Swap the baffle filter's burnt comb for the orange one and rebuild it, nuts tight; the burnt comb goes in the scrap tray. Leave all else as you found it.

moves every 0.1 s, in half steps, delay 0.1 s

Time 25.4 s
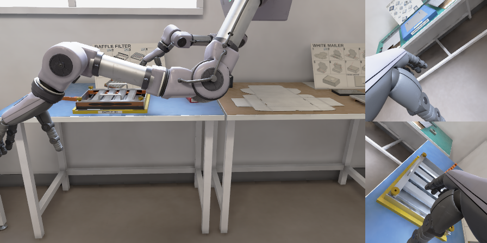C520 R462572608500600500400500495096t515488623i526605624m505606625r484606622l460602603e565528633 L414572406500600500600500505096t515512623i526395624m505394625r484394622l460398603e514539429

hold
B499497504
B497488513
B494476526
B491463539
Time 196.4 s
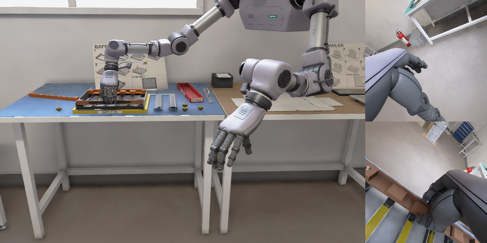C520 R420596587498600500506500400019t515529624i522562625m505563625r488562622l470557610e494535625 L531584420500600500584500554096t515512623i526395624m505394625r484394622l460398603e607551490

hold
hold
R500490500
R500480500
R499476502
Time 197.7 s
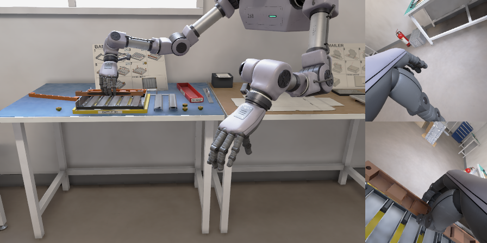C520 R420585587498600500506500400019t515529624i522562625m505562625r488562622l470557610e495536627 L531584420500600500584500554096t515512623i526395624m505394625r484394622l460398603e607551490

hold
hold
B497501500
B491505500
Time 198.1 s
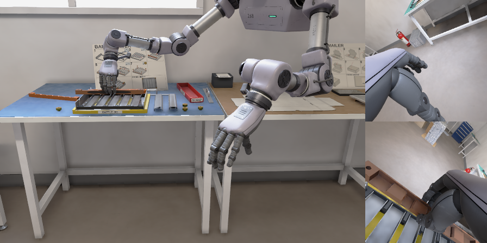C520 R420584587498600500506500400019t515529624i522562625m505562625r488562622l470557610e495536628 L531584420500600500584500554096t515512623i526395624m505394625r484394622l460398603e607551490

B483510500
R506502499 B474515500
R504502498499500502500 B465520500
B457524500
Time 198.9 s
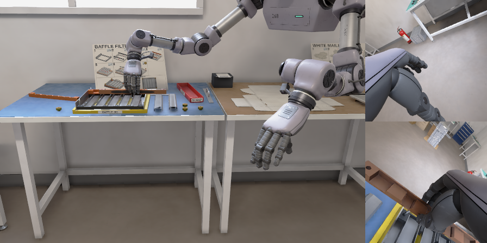C520 R450584589497600500506500400019t515529624i522562625m505562625r488562622l470557610e525536629 L561584422500600500584500554096t515512623i526395624m505394625r484394622l460398603e637551491

B440534500
B441534500
B442533500
B446531500
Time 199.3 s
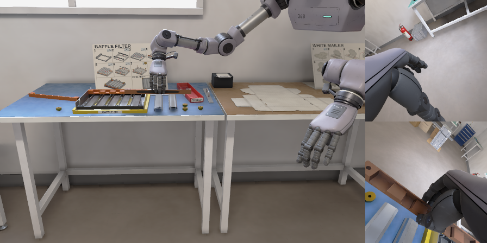C520 R479584590497600500506500400019t515529624i522562625m505562625r488562622l470557610e554536631 L590584423500600500584500554096t515512623i526395624m505394625r484394622l460398603e666551493

B451528500
B456525500
B464520501
B472516501
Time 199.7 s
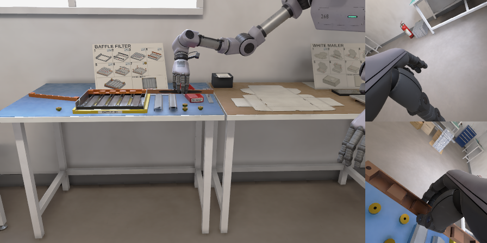C520 R504584591498600500506500400019t515529624i522562625m505562625r488562622l470557610e579536632 L615584425500600500584500554096t515512623i526395624m505394625r484394622l460398603e691551494

B481511500
B490506500
hold
hold
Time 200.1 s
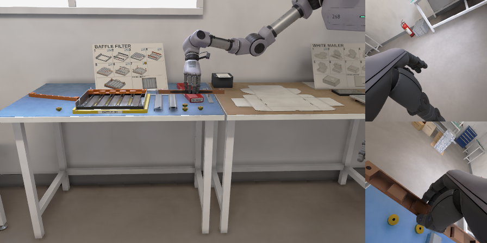C520 R515584591498600500506500400019t515529624i522562625m505562625r488562622l470557610e589536633 L626584425500600500584500554096t515512623i526395624m505394625r484394622l460398603e701551495

hold
hold
hold
hold
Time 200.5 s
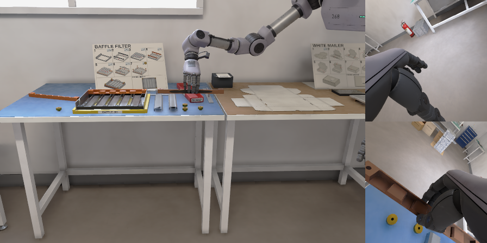C520 R514584591497600500506500400019t515529624i522562625m505562625r488562622l470557610e589536632 L625584425500600500584500554096t515512623i526395624m505394625r484394622l460398603e701551495

hold
R499502514500506500500
R499504532500514500500
R499506552500522500500
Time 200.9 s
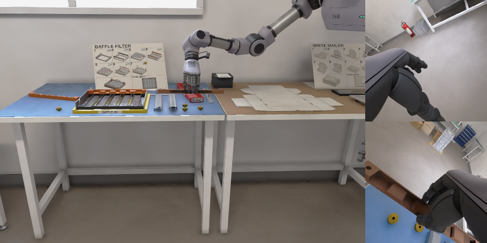C520 R514584593498600500503500400019t515529624i522562625m505562625r488562622l470557610e589537633 L625584425500600500584500554096t515512623i526395624m505394625r484394622l460398603e701551495

R499508562500528500500
R498510566500532500500t502525491r500496499
R498510566500536500500
R498508566498536499500
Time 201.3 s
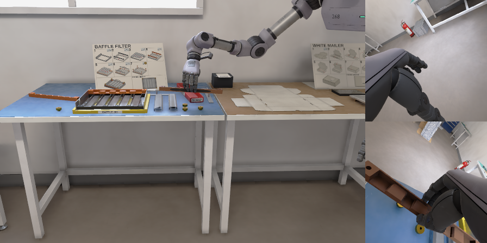C520 R514586606498600501482500402019t515529624i522562625m505562625r488562622l470557610e594541646 L625584425500600500584500554096t515512623i526395624m505394625r484394622l460398603e701551495

R498508563498534499500
R496508562500534500500
R497508560500536500500
R498508559500536500500
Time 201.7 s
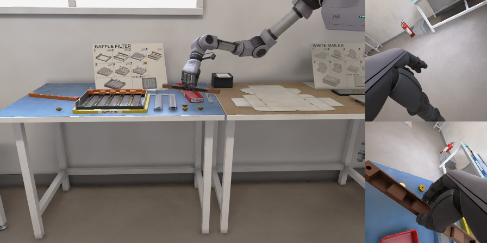C520 R513588619499600501457500410018t515529624i522562625m505562625r488562622l470557610e600542660 L625584425500600500584500554096t515512623i526395624m505394625r484394622l460398603e701551495

R498508559500536500500
R498508559500536500500
R498508559500534500500
R498508559500534500500
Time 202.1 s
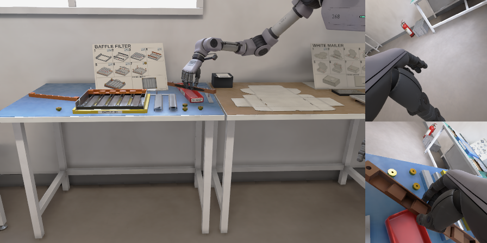C520 R513590632499600501435500424018t515529624i522562625m505562625r488562622l470557610e605541671 L625584425500600500584500554096t515512623i526395624m505394625r484394622l460398603e701551495

R498508559500536500500
R497508560500536500500
R497508560500534500500
R498508563500534500500
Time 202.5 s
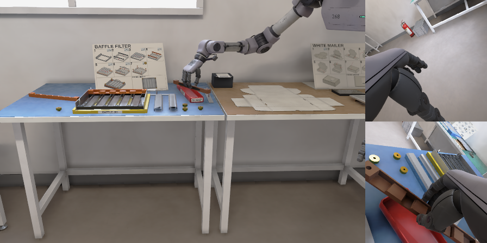C520 R513591644500600500418500443018t515529624i522562625m505562625r488562622l470557610e610539680 L625584425500600500584500554096t515512623i526395624m505394625r484394622l460398603e701551495

R498508566500534500500
R498510569500536500500
R498510569500534500500
R497508558502526501500
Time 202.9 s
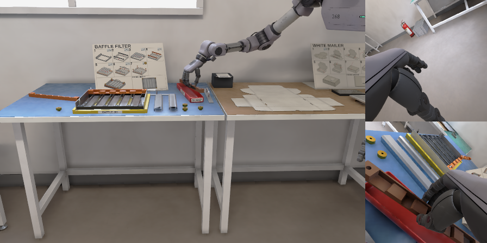C520 R513593658500600500406500466018t515529624i522562625m505562625r488562622l470557610e613535687 L625584425500600500584500554096t515512623i526395624m505394625r484394622l460398603e701551495

R497504540502516501500
R499502522500510500500
hold
hold
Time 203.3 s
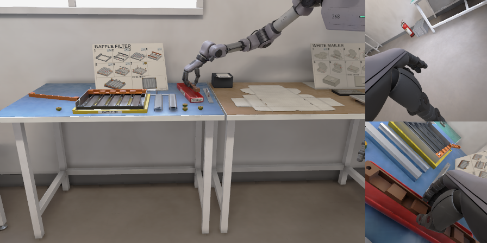C520 R512594666500600500403500477018t515529624i522562625m505562625r488562622l470557610e614533691 L625584425500600500584500554096t515512623i526395624m505394625r484394622l460398603e701551495

hold
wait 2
R498500499
hold
hold
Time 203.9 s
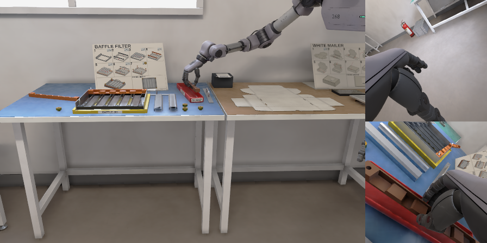C520 R512594665500600500403500476018t515529624i522562625m505562625r488562622l470557610e614533691 L625584425500600500584500554096t515512623i526395624m505394625r484394622l460398603e701551495

hold
R496510495500498500500
R496520489500496500500
R496528489
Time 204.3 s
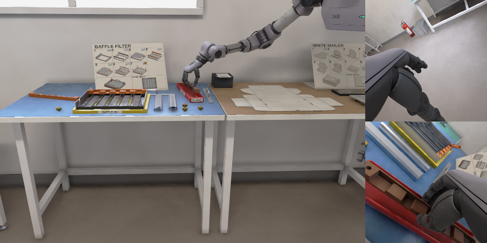C520 R512596665500600500403500475018t515529624i522562625m505562625r488562622l470557610e614534690 L625584425500600500584500554096t515512623i526395624m505394625r484394622l460398603e701551495

R498530496
R499528502
R499520502
R500510500
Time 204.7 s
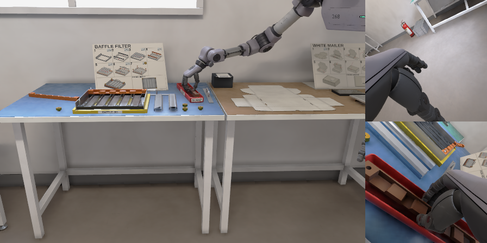C520 R511602664500600500403500475018t515529624i522562625m505562625r488562622l470557610e614538685 L625584425500600500584500554096t515512623i526395624m505394625r484394622l460398603e701551495

R500504500502500501500
hold
hold
Rt501519494i499489497m500495498
Rt500506498i500496499m500498499r500499500
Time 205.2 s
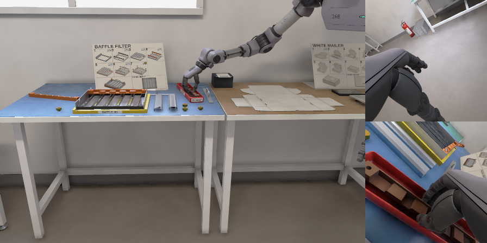C520 R511603664500600500403500475018t515529624i522562625m505562625r488562622l470557610e614539684 L625584425500600500584500554096t515512623i526395624m505394625r484394622l460398603e701551495

Rt500499500i500501500m500501500r500501500
Rl500501500
Rt500499500i500501500m500501500r500501500l500502500
Ri500501500m500502500r500501500
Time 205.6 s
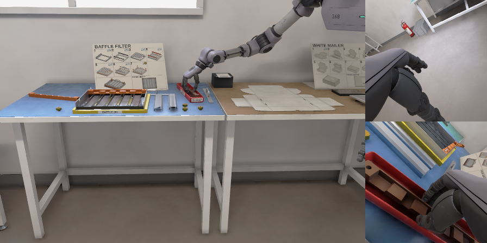C520 R511603664500600500403500475021t515527624i522564626m505563625r488563622l470557610e614539684 L625584425500600500584500554096t515512623i526395624m505394625r484394622l460398603e701551495

Rt500497500i500503500m500504500r500503500l499504500
Rt500495500i500503500m500505500r500503500
Rt500494500m500506500r500503500
Rt500493500m500506500
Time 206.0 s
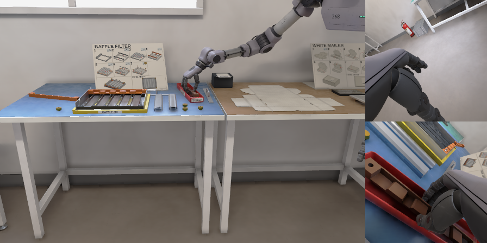C520 R511603664500600500403500475022t515528624i522567626m505564625r488566622l469561610e614539684 L625584425500600500584500554096t515512623i526395624m505394625r484394622l460398603e701551495

R500498500t500492501m500507501
R500488500t499492501m500508502
R500476500t499492501m500508502
R501462498498496499500t499494501m500503501
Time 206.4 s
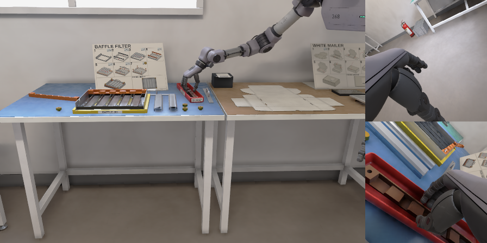C520 R511601664499600501403500475028t516525624i522568626m505568625r487567622l469562610e614539685 L625584425500600500584500554096t515512623i526395624m505394625r484394622l460398603e701551495

R499452494500488500500t500499501m500498500l500501500
R493454482500478500500t500504500r500502499l499504500
R490468470500470500500t500506500m500497500r500501499l499507500
R488478463498466499500
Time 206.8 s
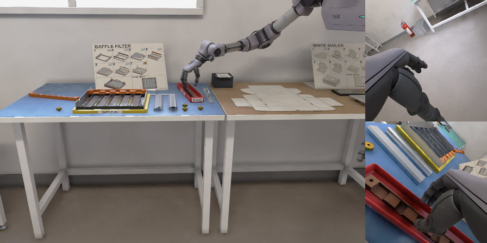C520 R511593663500600501406500467033t515521625i522568626m505570626r487568622l469563610e613533689 L625584425500600500584500554096t515512623i526395624m505394625r484394622l460398603e701551495

R489486464498466499500
R489492464500466500500
R489496462500466500500
R489498462500466500500
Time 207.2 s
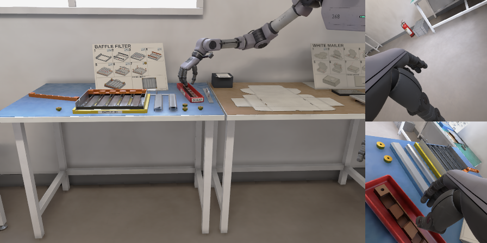C520 R508590655500600500417500444028t515525624i522568626m505568626r487568621l467569610e607533685 L625584425500600500584500554096t515512623i526395624m505394625r484394622l460398603e701551495

R489498462500466500500
R487498460500466500500
R486500459500464500500
R487500460500468500500
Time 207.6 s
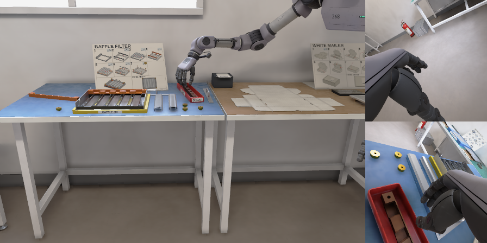C520 R506589647500600500433500426028t515525624i522568626m505568626r487568621l467569610e601535676 L625584425500600500584500554096t515512623i526395624m505394625r484394622l460398603e701551495

R490500467500476500500
R494500481500486500500
hold
hold
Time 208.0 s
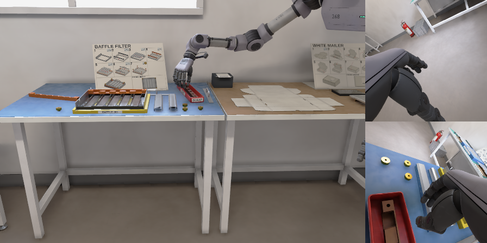C520 R504589640499600500448500415028t515525624i522568626m505568626r487568621l467569610e595534667 L625584425500600500584500554096t515512623i526395624m505394625r484394622l460398603e701551495

hold
hold
hold
B501498500
B504494502
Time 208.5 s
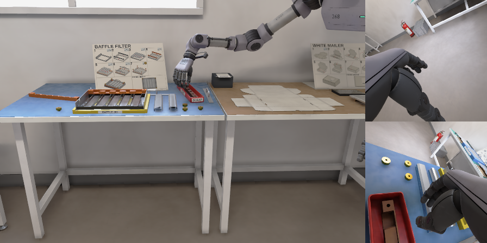C520 R504589640499600500448500415028t515525624i522568626m505568626r487568621l467569610e595534667 L625584425500600500584500554096t515512623i526395624m505394625r484394622l460398603e701551495

B508488504
B512481506
B516475507
B520469509
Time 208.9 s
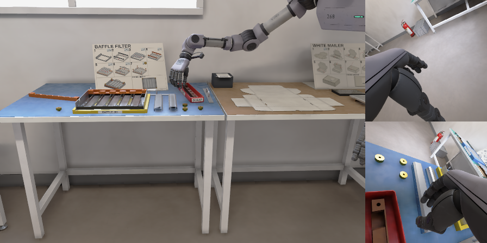C520 R497589640499600500449500414028t515525624i522568626m505568626r487568621l467569610e589534668 L621584427500600500583500555096t515512623i526395624m505394625r484394622l460398603e697551497

B524463511
B527457513
B530453514
B533449515
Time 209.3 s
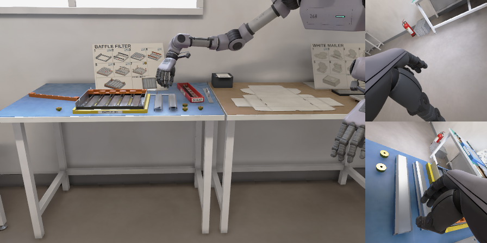C520 R478589642499600500452500412028t515525624i522568626m505568626r487568621l467569610e571534672 L610584433500600500582500558096t515512623i526395624m505394625r484394622l460398603e684551504

B535446516
R498498499 B537444517
B539441518
B540439519
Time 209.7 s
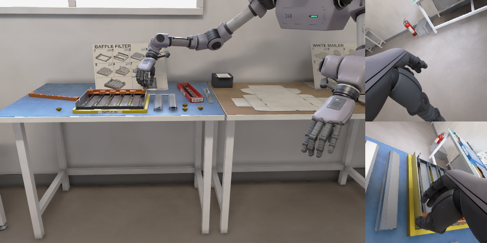C520 R451589642500600500456500410028t515525624i522568626m505568626r487568621l467569610e543534677 L592584440500600500579500562096t515512623i526395624m505394625r484394622l460398603e664551515

B540437519
B540438519
B541437519
B539440518
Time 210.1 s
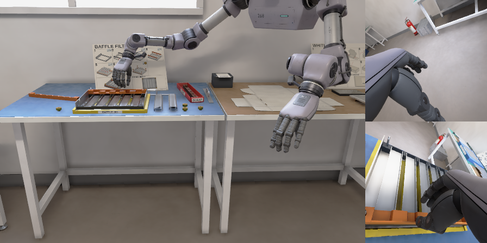C520 R420589642500600500461500408028t515525624i522568626m505568626r487568621l467569610e510534681 L572584447500600500575500566096t515512623i526395624m505394625r484394622l460398603e640551526

B538441518
B537444517
B535446516
B532450515
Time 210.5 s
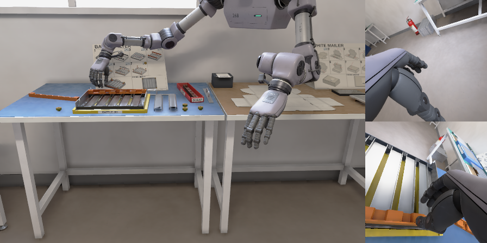C520 R391589639500600500466500406028t515525624i522568626m505568626r487568621l467569610e479534683 L553584453500600500572500570096t515512623i526395624m505394625r484394622l460398603e616551535

B529455514
B526460512
B523465511
B518471509
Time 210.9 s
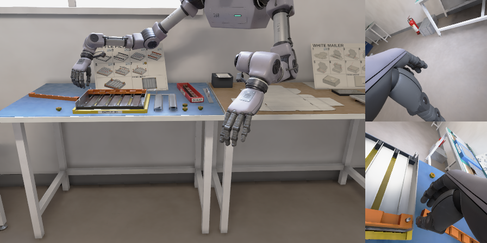C520 R370589636500600500470500405028t515525624i522568626m505568626r487568621l467569610e454534684 L539584456500600500569500572096t515512623i526395624m505394625r484394622l460398603e598551542

B515476507
B511483505
B506490503
hold
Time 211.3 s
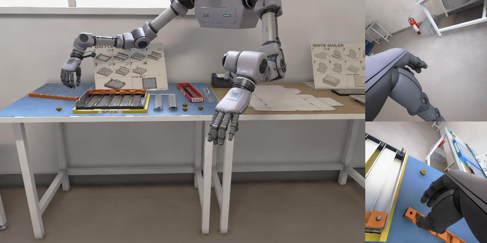C520 R359589635499600500472500404028t515525624i522568626m505568626r487568621l467569610e441534684 L531584458500600500567500574096t515512623i526395624m505394625r484394622l460398603e587551545

hold
hold
hold
hold
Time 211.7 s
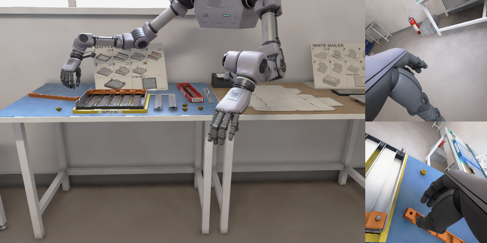C520 R359589635500600500472500404028t515525624i522568626m505568626r487568621l467569610e440534684 L532584458500600500567500574096t515512623i526395624m505394625r484394622l460398603e587551545

hold
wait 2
Ri500501500
Rt500496501i501507501m500496497r500498500
Rt500484502i502519502m500482484r501486492l501495499
